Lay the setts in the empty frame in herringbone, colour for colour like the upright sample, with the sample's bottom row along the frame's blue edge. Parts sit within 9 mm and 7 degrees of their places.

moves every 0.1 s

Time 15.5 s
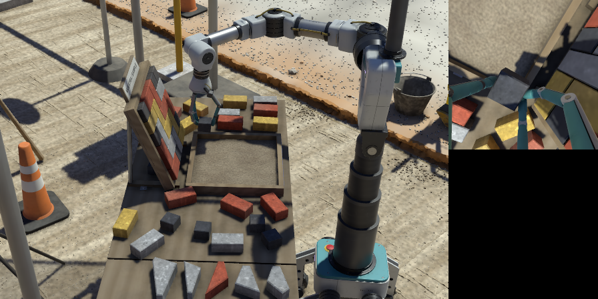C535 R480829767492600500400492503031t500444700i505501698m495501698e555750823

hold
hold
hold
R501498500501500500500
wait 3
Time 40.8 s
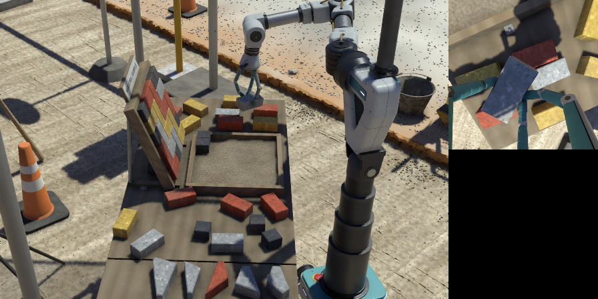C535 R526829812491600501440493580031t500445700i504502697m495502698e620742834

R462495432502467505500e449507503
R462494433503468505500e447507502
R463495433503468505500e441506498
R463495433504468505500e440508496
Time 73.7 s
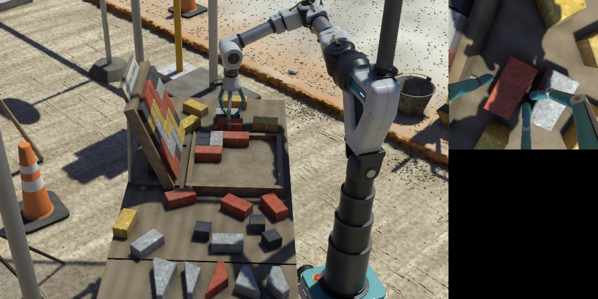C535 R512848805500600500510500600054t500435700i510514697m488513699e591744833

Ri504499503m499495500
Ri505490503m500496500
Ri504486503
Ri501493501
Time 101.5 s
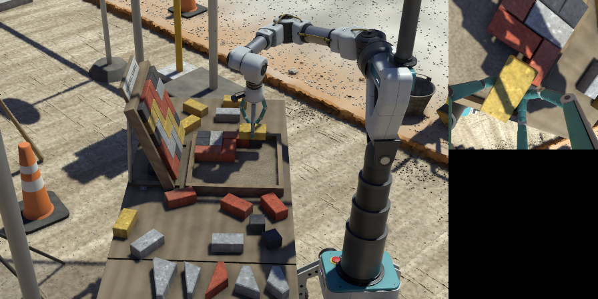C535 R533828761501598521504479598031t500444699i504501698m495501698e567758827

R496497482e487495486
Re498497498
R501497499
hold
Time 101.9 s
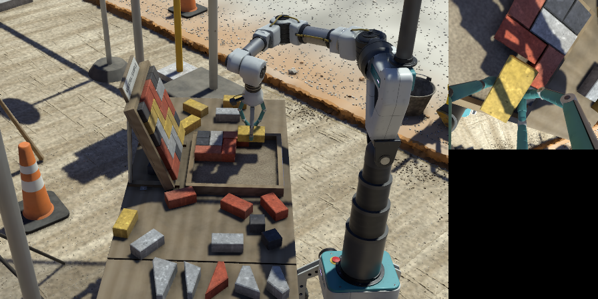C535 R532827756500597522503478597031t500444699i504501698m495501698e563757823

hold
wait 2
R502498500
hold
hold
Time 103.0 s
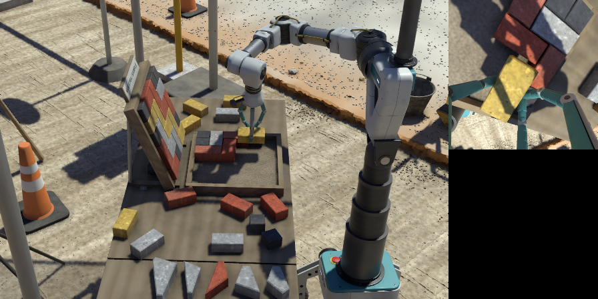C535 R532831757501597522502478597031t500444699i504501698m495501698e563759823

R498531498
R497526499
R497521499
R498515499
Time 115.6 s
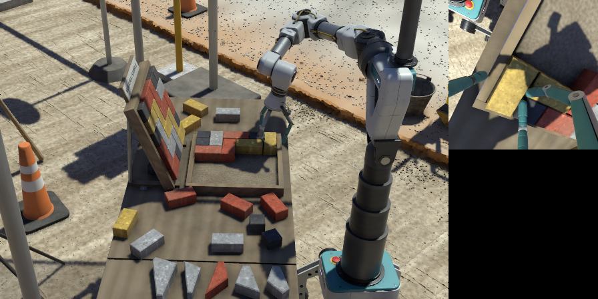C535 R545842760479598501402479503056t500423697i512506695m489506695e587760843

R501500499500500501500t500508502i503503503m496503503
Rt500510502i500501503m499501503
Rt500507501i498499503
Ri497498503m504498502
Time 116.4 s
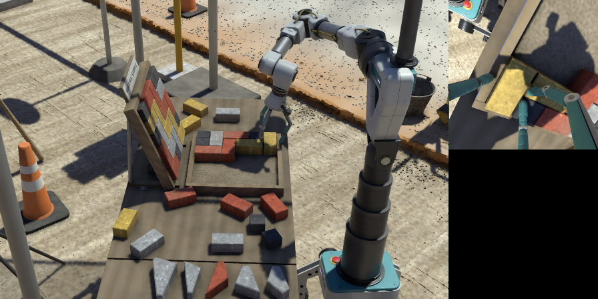C535 R545841759477597500403477503049t500435700i512508701m488507700e588760843

Ri497497497
Ri501498497
R501494499i504501498
R501479495i504502500m498501501
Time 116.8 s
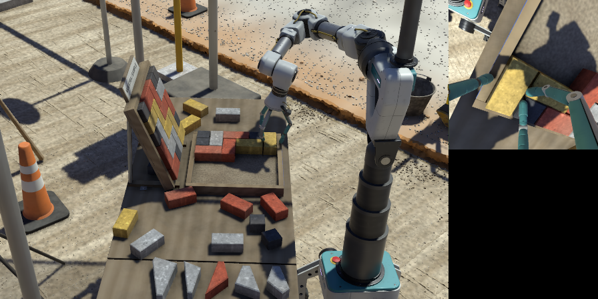C535 R545841760478598501402478503050t500435700i513506698m487507699e588760843

R501471481501497499500i502502501m497501500
R500474460501494497500i500501502m499501500e463497475
R500485441502491496500e445504458
R498494429502489495500m501500500e437508443
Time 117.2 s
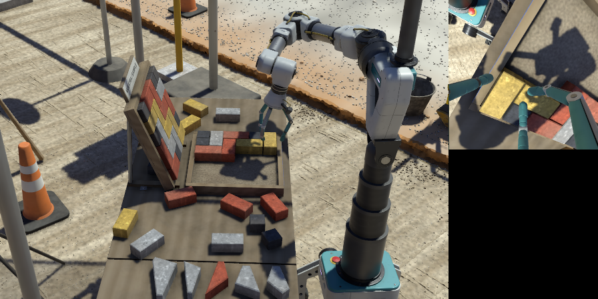C535 R545834748481598501402481496052t500435700i514507700m486508700e577759836

R499499425503488495500
R500501424502488495500
R500502425501488495500
R500502425501488495500
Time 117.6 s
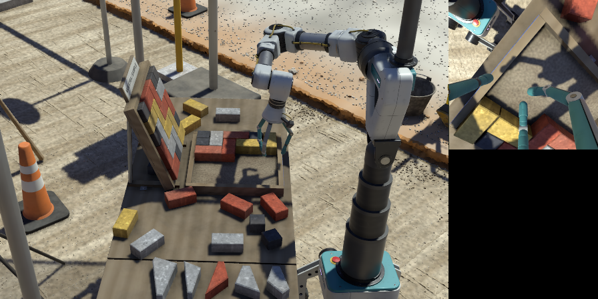C535 R545834723487599501402487482051t500435700i514507700m486508699e558763814

R500502426501488495500
R500502425501489495500
R500502425500488495500
R500501425500488495500
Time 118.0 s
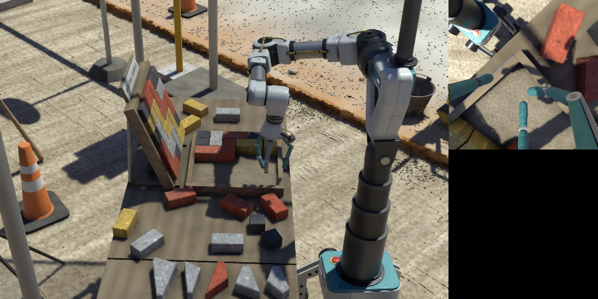C535 R545835702492600501405493471051t500435700i514507700m486508699e546765790

R500501426500488496500
R500501426500488496500
R500502431499489496500
R500501439499490496500
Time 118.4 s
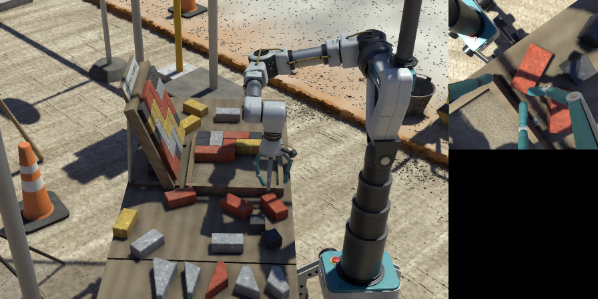C535 R545836676498600501410499457051t500435700i514507700m486508699e542766766

R500501455499493498500
R501500473
hold
hold
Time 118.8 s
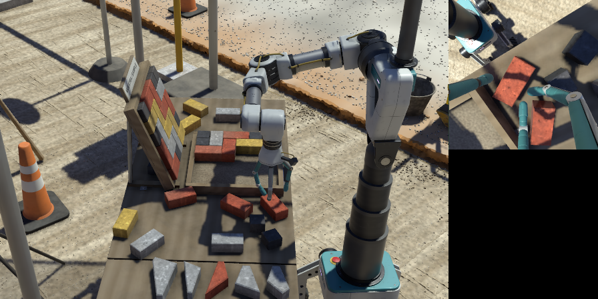C535 R545837667500600500412500453051t500435700i514507700m486508699e542766755

hold
R501499500500500500500
R501499499
R500505499
R498516499
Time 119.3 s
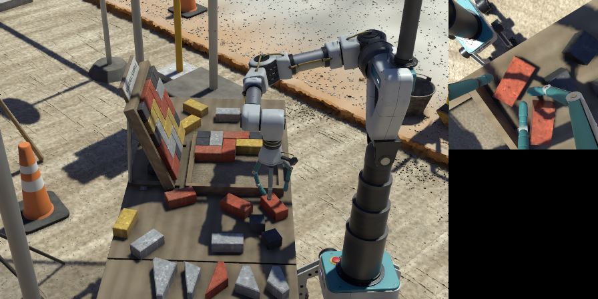C535 R544837667500600500412500453051t500435700i514507700m486508699e542766756

R497527499500499499500
R497532499
R499531499
R500525499
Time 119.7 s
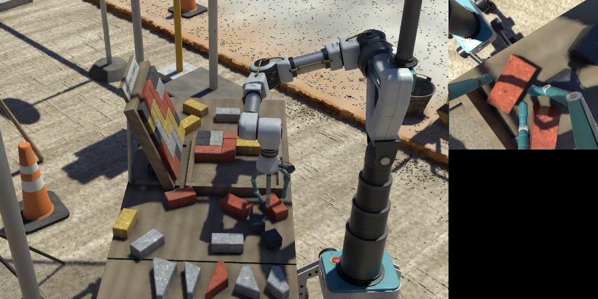C535 R543846667501600500412501452051t500435700i514507700m486508699e543771756

R502517499
R501509499
hold
hold
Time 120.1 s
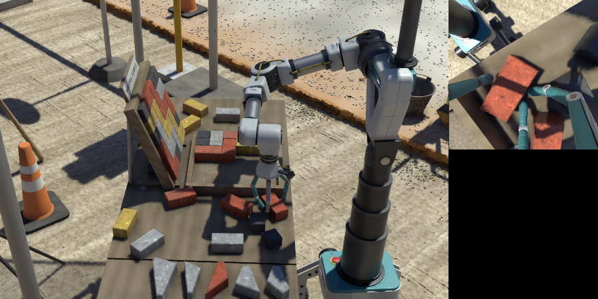C535 R543851667501600500412501452051t500435700i514507700m486508699e544773755

hold
Rt500514500i487493496m511494498
Rt500521500m513492496
Rt500520500
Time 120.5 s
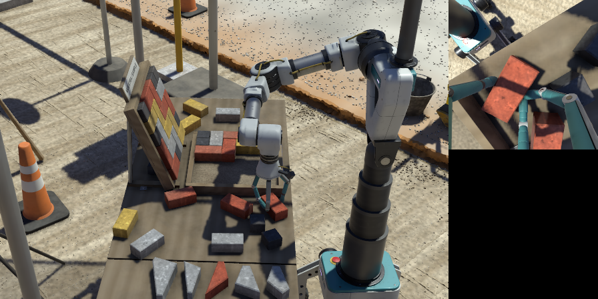C535 R544851667501600500412501452032t500445700i505504697m494504698e544773755

Rt500521499i493495498m506496498
Rt500521498i489491496m510492496
Ri489488495m513488494
Ri488485493m513485492
Ri488482492m512483492
Ri489481492m512482492
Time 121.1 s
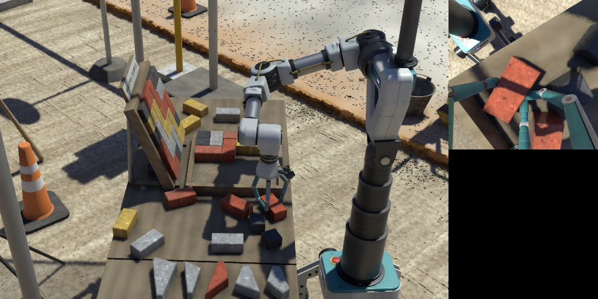C535 R543851667501600500412501452031t500447700i504504698m495504698e544773755

hold
hold
R502489500
R502477500
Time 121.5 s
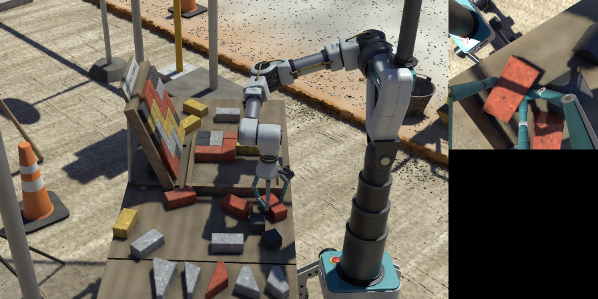C535 R543851667501600500412501452031t500446700i504503698m495503698e544773755

R500460500
R496449503500501501500
R485448513500504501500e495478514
R472456524500508501500e496481524
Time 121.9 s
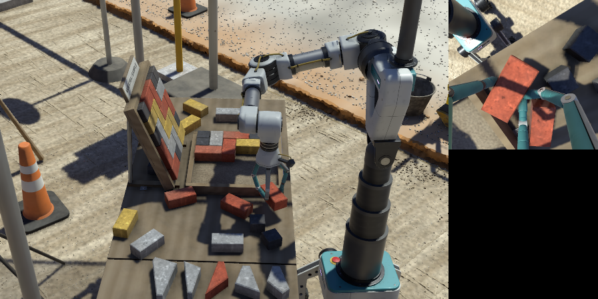C535 R542837668499600500412499453031t500445700i505502698m495502698e542766757

R460471536500510501500e498487533
R454484542501512501500e499489536
R451492544501512501500
R450495544500512502500
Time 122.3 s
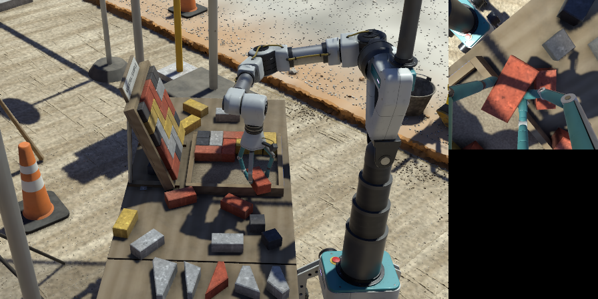C535 R528830681498600500407498464031t500445700i505502698m495502698e542762768

R449496544500512502500
R449497544500512502500
R450497544501512502500
R450497544500513502500
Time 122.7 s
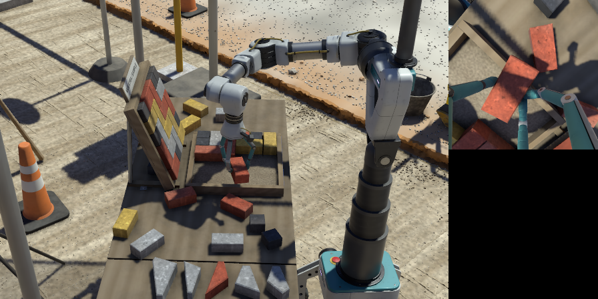C535 R510830695496600500403496477031t500445700i505502698m495502698e543760779

R450496544500513502500
R450496544500513502500
R450496544500512503500
R452497543500512503500
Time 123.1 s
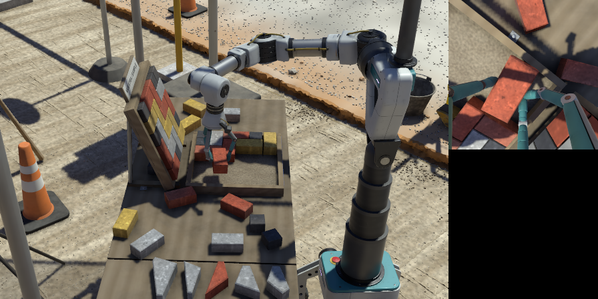C535 R496829708495600500401495490031t500445700i505502698m495502698e544759785

R457497539500510502500
R465497532500509502500
R477497520
R489496509500503501500
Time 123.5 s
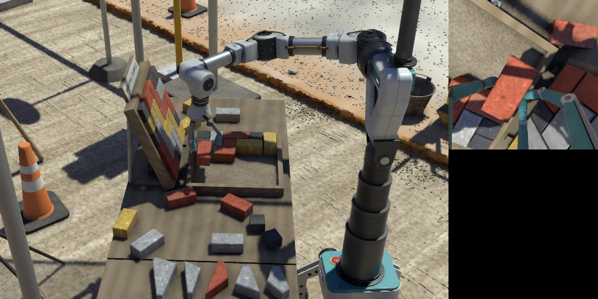C535 R480829721492600501400492502031t500445700i505502698m495502698e545758788

R498496502
hold
hold
hold
R502511498
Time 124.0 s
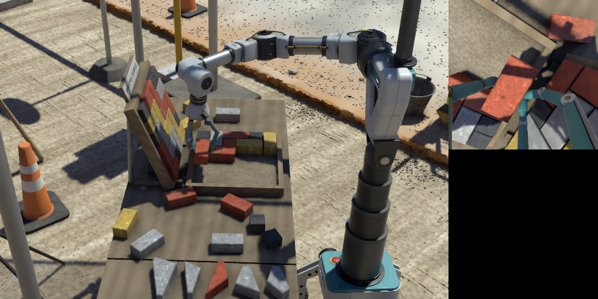C535 R479829722492600501400492503031t500445700i505502698m495502698e545758788

R502523497501500500500
R502532498
R500531500
R498526503
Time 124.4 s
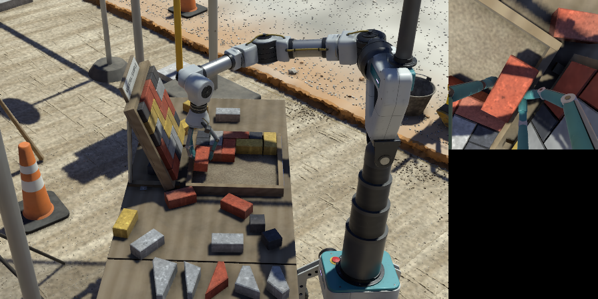C535 R479838722492600501400492503031t500445700i505502698m495502698e545762787

R497521504
R497514504
R499510502
R501504500
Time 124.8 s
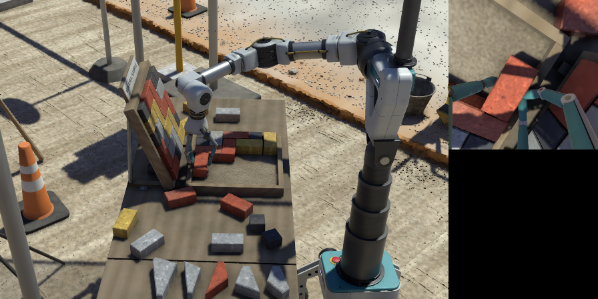C535 R478845723492600501400492503031t500445700i505502698m495502698e546765787

hold
hold
Rt500489500i509505500m491505500
Rt500482499i508504498m492504498
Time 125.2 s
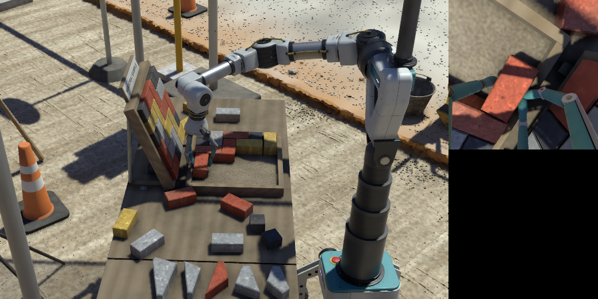C535 R478845723492600501400492503038t500440700i507504697m492504697e546765787

Rt500479498i507504498m493504498
Rt500493500i508504500m493504500
R501500499t500506501i503502502m498502502
Rt500510501i500501503m500501503
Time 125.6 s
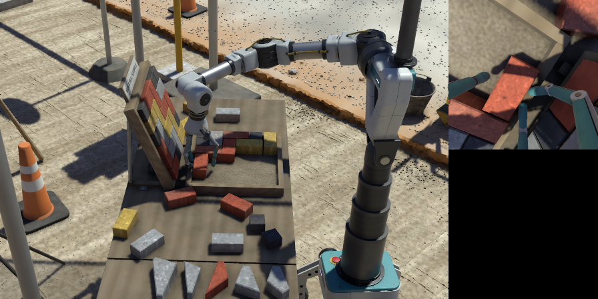C535 R478845723492600501400492503056t500431700i516508697m485508698e545765787

hold
hold
Ri499500501
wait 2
R501485500i500499501
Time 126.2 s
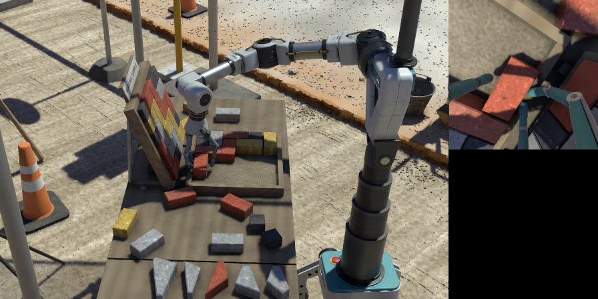C535 R478845723492600501400492503051t500435700i513508699m486508699e546765787

R502472503501501500500
R507466519499505500500
R514471538498509500500
R517483557497513500500
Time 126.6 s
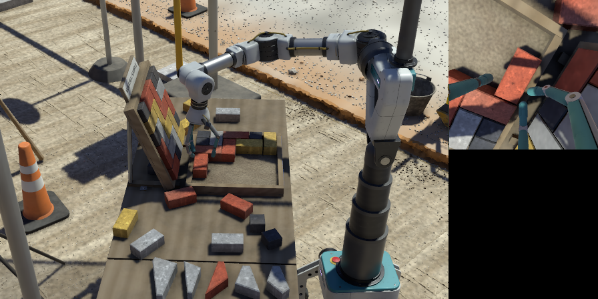C535 R480836730491600501401491509051t500435700i513507700m486508699e547761793

R517491566496514500500i500501499
R513497569496515499500
R509499569496515499500
R504499569497515499500
